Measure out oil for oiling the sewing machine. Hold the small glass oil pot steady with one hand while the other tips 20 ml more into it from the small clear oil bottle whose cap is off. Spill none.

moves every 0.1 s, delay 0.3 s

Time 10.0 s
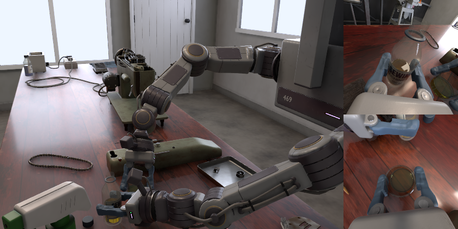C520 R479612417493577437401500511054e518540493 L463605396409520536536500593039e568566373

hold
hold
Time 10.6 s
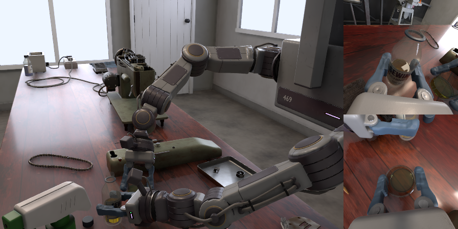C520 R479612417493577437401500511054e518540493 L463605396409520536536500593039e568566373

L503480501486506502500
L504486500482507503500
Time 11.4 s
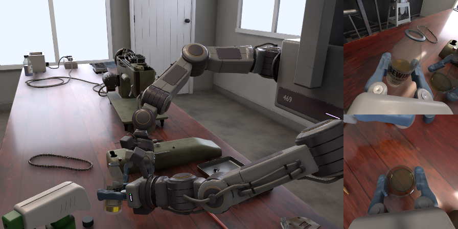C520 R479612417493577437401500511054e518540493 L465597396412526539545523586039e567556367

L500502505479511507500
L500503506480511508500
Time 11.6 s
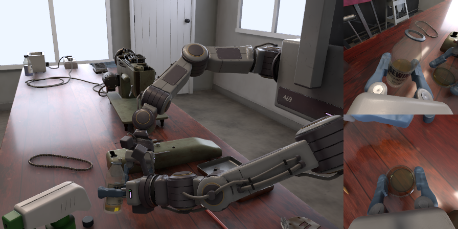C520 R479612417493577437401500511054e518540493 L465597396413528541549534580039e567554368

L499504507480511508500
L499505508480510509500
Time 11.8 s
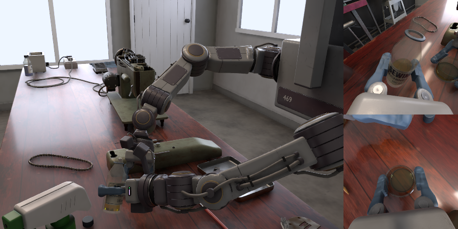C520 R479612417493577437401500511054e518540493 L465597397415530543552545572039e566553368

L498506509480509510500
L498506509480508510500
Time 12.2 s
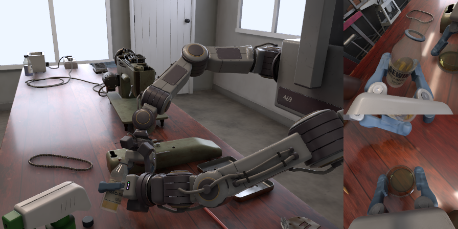C520 R479612417493577437401500511054e518540493 L465599399417532546555564554039e565553371

L498508508479504512500
L497508507480503512500
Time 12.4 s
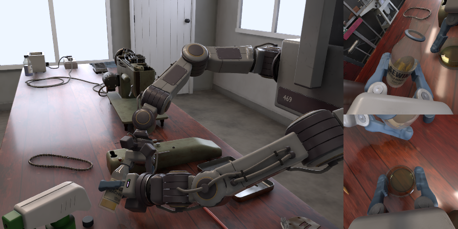C520 R479612417493577437401500511054e518540493 L465600400418533546553572544039e564554373

L498507505482502511500
L498506503484501509500
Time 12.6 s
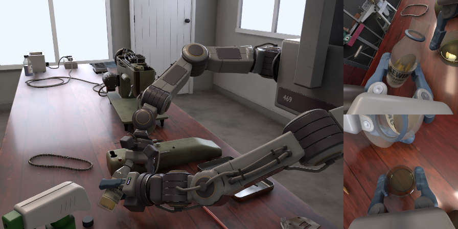C520 R479612417493577437401500511054e518540493 L465601402417533546550580534039e564555375

L499504502489500507500
L499503501493500504500
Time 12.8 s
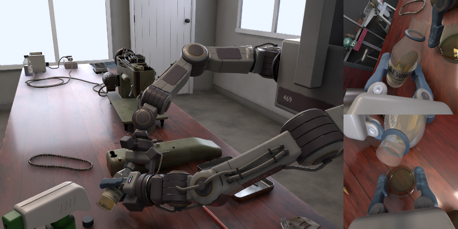C520 R479612417493577437401500511054e518540493 L464602403416532544545586523039e563555376

L500501500496500502500
hold
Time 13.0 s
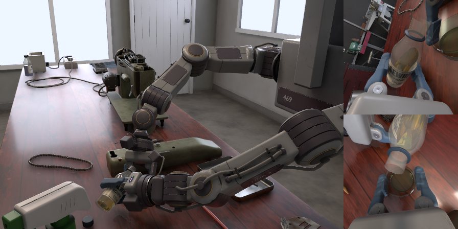C520 R479612417493577437401500511054e518540493 L464603404415531542540590515039e563556378

L500500500
hold
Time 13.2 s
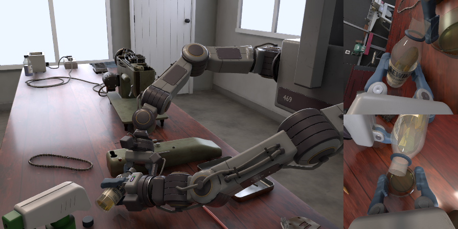C520 R479612417493577437401500511054e518540493 L464604404414530540537592510039e563556378

hold
hold
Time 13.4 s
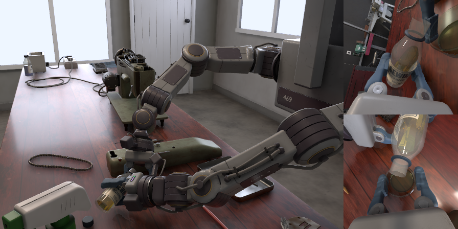C520 R479612417493577437401500511054e518540493 L464604404413531540537593509039e563555378

hold
hold
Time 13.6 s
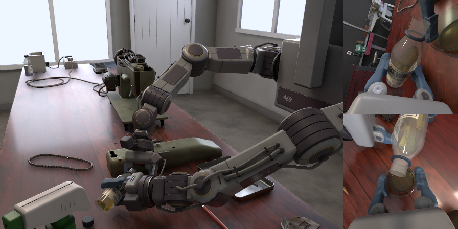C520 R479612417493577437401500511054e518540493 L464604404413531539537593508039e563555378

hold
hold
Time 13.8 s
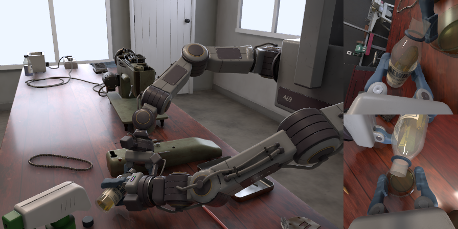C520 R479612417493577437401500511054e518540493 L464604404413531539537593508039e563556378

hold
hold
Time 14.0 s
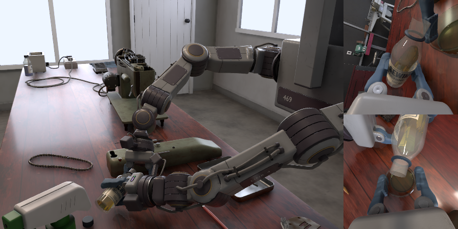C520 R479612417493577437401500511054e518540493 L464604404413531539537593508039e563556378

L500500499497500502500
L500501499495500504500
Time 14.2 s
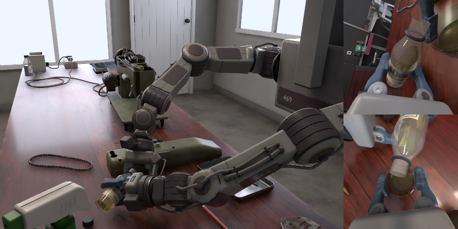C520 R479612417493577437401500511054e518540493 L464604404413531539537593508039e563556378

L499501499492500505500
L499500499490500506500
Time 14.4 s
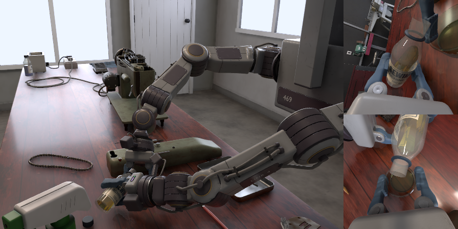C520 R479612417493577437401500511054e518540493 L464604404413531539537593508039e563556378

L499497499489500506500
L499495499489500507500
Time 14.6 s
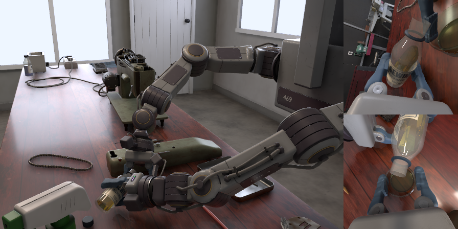C520 R479612417493577437401500511054e518540493 L464604404413530539535593506039e563555378

L500493499490500507500
L500493500490500506500
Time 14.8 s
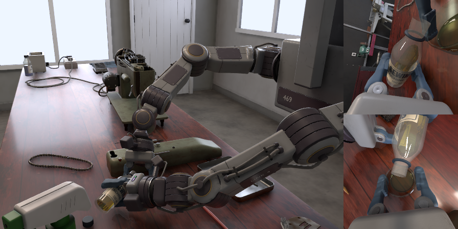C520 R479612417493577437401500511054e518540493 L464604404412529537532595502039e563555379

L500493500491500505500
L500494500492500505500
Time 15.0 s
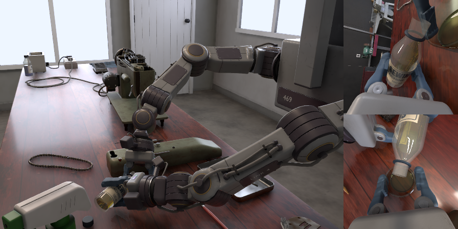C520 R479612417493577437401500511054e518540493 L464603403411528536529596496039e563554379

L500495500494500504500
L500496500495500503500
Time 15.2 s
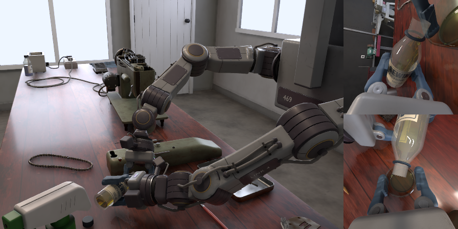C520 R479612417493577437401500511054e518540493 L464602403410527534525596491039e562553379

L500497500
L500498501498500501500
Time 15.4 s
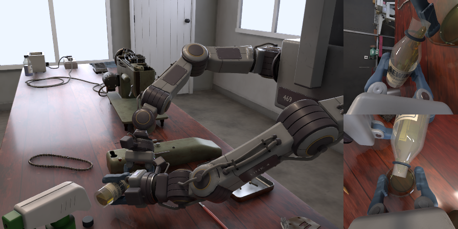C520 R479612417493577437401500511054e518540493 L464601403409526533523596486039e562552379

L500499500499500501500
L500499500
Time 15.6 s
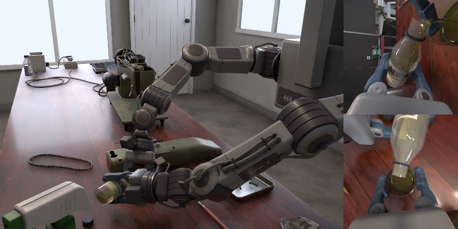C520 R479612417493577437401500511054e518540493 L464601403409525532521596483039e562551379

hold
hold
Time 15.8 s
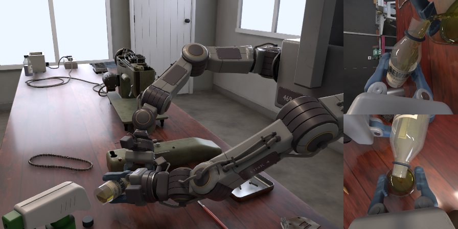C520 R479612417493577437401500511054e518540493 L464600403409525532520596482039e562550379

hold
hold
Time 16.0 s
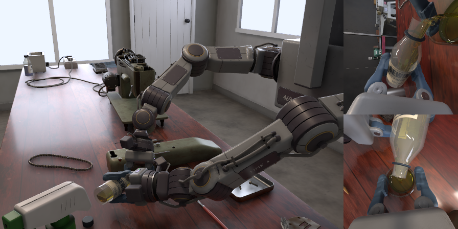C520 R479612417493577437401500511054e518540493 L464600403408525532519596481039e562550379

hold
hold
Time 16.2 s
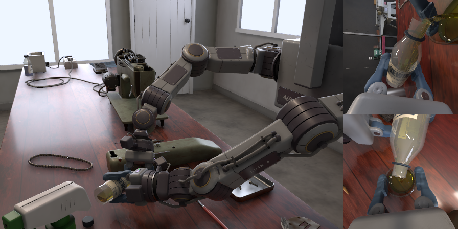C520 R479612417493577437401500511054e518540493 L464600403408524532519596481039e562550379

hold
hold
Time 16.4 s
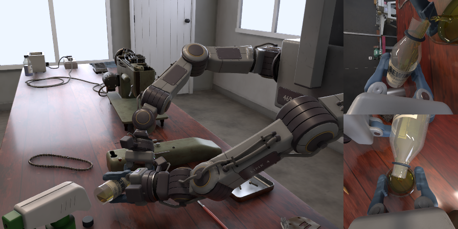C520 R479612417493577437401500511054e518540493 L464600403408524532519596481039e562550379

hold
hold
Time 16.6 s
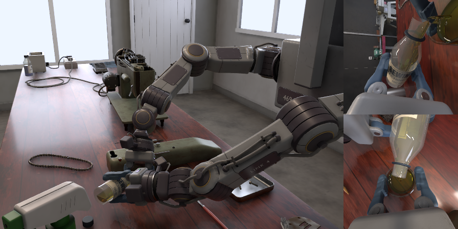C520 R479612417493577437401500511054e518540493 L464600403408524532519596481039e562550379

hold
hold
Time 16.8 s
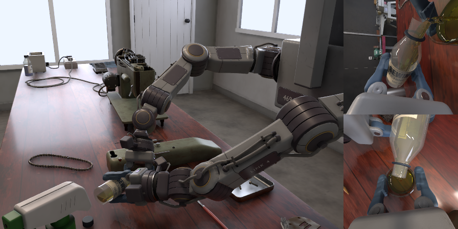C520 R479612417493577437401500511054e518540493 L464600403408524532519596481039e562550379

hold
hold
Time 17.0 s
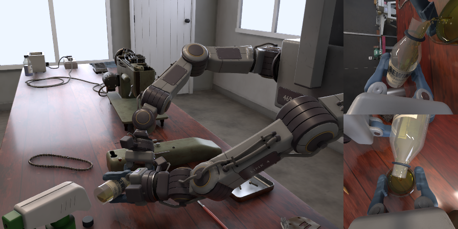C520 R479612417493577437401500511054e518540493 L464600403408524532519596481039e562550379

L500503500503500498500
L500506500507500495500
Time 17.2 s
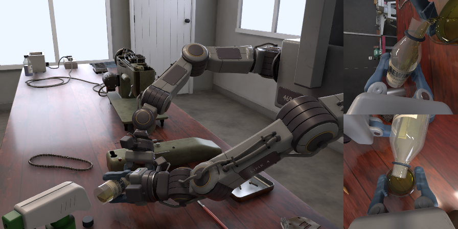C520 R479612417493577437401500511054e518540493 L464600403408524532519596481039e562550379

L500510500513500492500
L500512500517500490500
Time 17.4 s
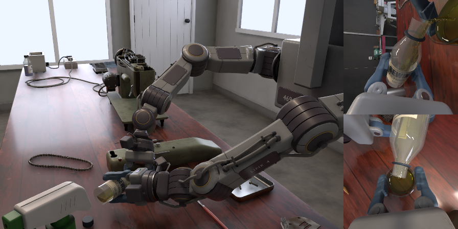C520 R479612417493577437401500511054e518540493 L464600403408524532519596481039e562550379

L501509501519500489500
L501505501518500489500
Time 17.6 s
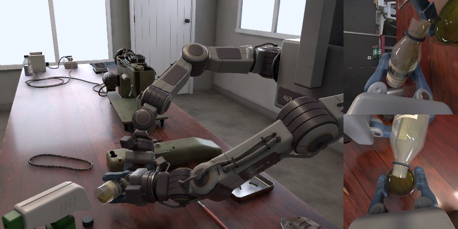C520 R479612417493577437401500511054e518540493 L464601403409525532521596484039e562551379

L501500501516500490500
L501498500514500491500
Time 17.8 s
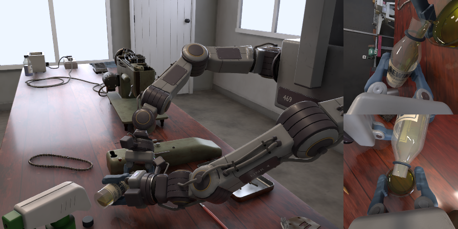C520 R479612417493577437401500511054e518540493 L464602404410527535526596492039e562553379

L501496499512500492500
L501496499511500493500
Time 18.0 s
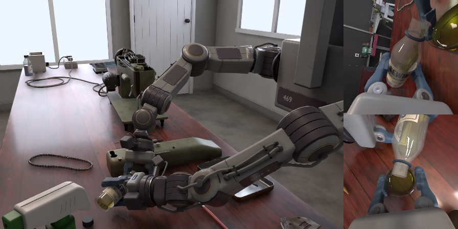C520 R479612417493577437401500511054e518540493 L464604404412529537532595502039e563555379

L501495498511500493500
L501495497512500493500
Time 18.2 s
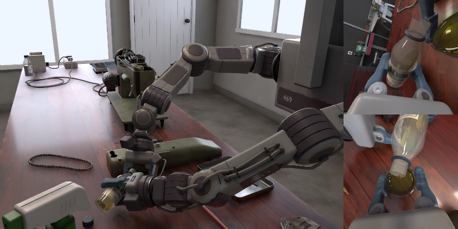C520 R479612417493577437401500511054e518540493 L464603404413530540537592510039e563556378

L501494495514499492500
L502493494516497490500
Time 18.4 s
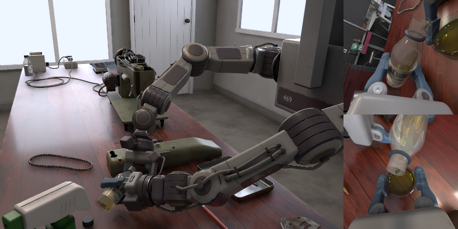C520 R479612417493577437401500511054e518540493 L464603404415531542541590515039e563555377

L502492492519495489500
L503492490520494489500
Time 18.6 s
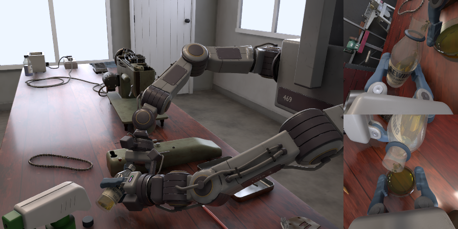C520 R479612417493577437401500511054e518540493 L464602403416532544544587521039e563555377

L503493490521492489500
L502494490521491489500
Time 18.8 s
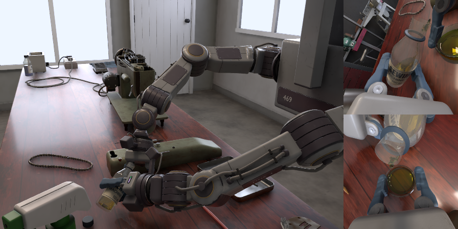C520 R479612417493577437401500511054e518540493 L465601402417533545548583529039e564555376

L502494492522490490500
L501495492522489491500
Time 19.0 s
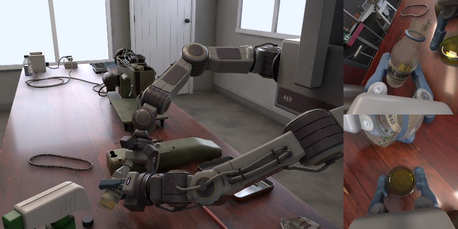C520 R479612417493577437401500511054e518540493 L465600401418533546552576539039e564554374

L501495493522489492500
L500497494522488492500
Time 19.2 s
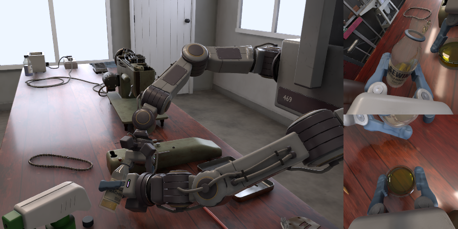C520 R479612417493577437401500511054e518540493 L465599399417533546554567550039e565554372

L499498496522488493500
L498499497522488493500
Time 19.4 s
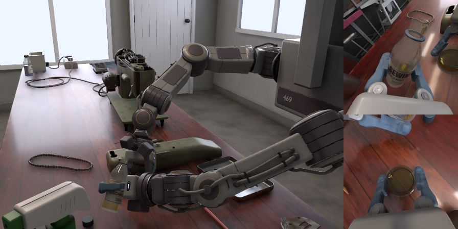C520 R479612417493577437401500511054e518540493 L466598398416532545555558561039e566553370

L498499498522489494500
L497500498523489495500
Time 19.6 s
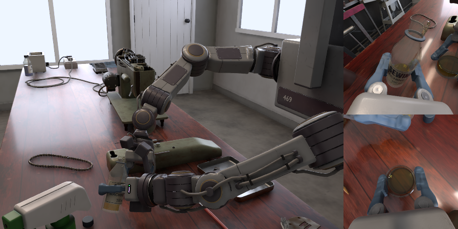C520 R479612417493577437401500511054e518540493 L466597397415530544553547570039e566553368

L497503498523490496500
L496506498522490496500
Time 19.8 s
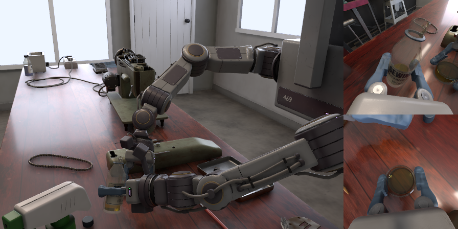C520 R479612417493577437401500511054e518540493 L465597397413528541550536579039e567554368

L496513498518492497500
L497518499514494498500
